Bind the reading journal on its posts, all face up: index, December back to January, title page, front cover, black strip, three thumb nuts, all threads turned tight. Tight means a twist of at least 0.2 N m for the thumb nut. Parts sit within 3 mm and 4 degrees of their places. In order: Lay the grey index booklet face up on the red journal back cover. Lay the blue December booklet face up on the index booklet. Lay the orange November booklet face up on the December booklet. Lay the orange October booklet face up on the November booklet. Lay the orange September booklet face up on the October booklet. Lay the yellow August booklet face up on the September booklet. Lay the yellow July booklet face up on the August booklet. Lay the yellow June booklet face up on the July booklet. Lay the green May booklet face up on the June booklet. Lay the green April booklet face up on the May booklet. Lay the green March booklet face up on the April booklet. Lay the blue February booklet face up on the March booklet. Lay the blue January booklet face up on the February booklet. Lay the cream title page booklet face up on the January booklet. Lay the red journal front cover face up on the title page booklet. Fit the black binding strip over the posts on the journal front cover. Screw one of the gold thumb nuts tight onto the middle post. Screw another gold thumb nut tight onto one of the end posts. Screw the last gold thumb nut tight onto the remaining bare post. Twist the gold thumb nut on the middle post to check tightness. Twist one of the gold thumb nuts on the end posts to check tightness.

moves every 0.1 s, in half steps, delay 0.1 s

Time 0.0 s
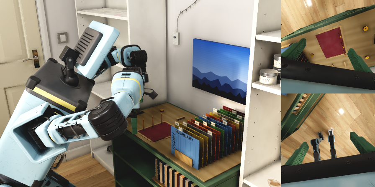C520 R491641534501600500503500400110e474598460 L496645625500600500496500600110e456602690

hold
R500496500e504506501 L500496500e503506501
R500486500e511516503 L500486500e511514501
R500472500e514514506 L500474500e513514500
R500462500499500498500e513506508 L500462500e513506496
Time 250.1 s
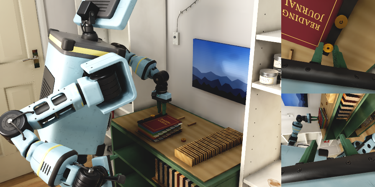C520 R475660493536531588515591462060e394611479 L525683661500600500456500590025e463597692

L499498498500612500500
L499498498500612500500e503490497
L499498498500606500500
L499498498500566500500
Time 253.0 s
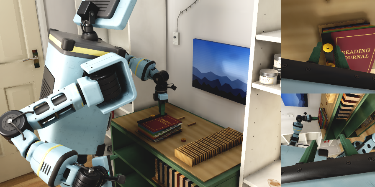C520 R475660493536531588515591462060e394611479 L525683660500600500543500410033e461602693

L502498499500384500500
L499502498500384500500
L500500500500384500500
L498500501500386500500
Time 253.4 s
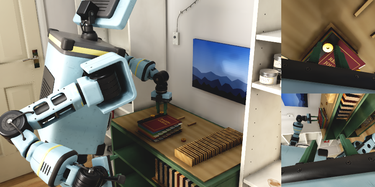C520 R475660493536531588515591462060e394611479 L525683660500600500599500486033e460604692

L501500502500386500500e498504501
L500500500500384500500
L500500500500392500500
L500500500499432503500
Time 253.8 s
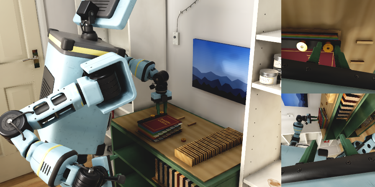C520 R475660493536531588515591462060e394611479 L525683660501600500582499557033e459606692

hold
L500500500500498500500
hold
hold
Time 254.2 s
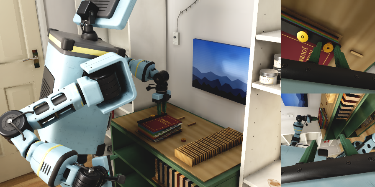C520 R475660493536531588515591462060e394611479 L525683661500600500569500572033e459606692

L500500500500546500467
L502500499500592500500e504488501
L501500497500610500500
L501500497499612498500
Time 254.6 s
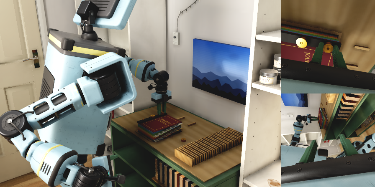C520 R475660493536531588515591462060e394611479 L525684661500600500597500526024e460605692

L501498497499614498500
L499498498500612500500
L499498498500610500500e504486501
L501498497500612500500
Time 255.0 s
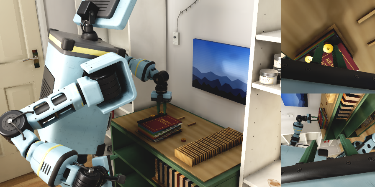C520 R475660493536531588515591462060e394611479 L525684661500600500584500445024e460603692

L501498497500612500500
L499498498500612500500
L499498498500612500500
L499498498500612500500e504488499
